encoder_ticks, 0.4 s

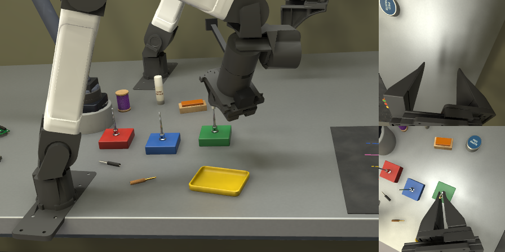R joints 26 19 101 67 60 74, 289 -57 938, -31 40 -86, 78 63 1, 6. L joints 0 27 71 84 87 -2, 398 295 971, -4 -5 -100, 2 100 -5, 75. Camera 517 -1046 1362, -25 87 -42, 97 23 -9
2338,2263,3194,2815,2736,2895,6,2044,2357,2860,3002,3040,2029,75

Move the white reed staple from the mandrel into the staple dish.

2338,2247,3149,2876,2736,2891,0,2044,2357,2860,3002,3040,2029,75
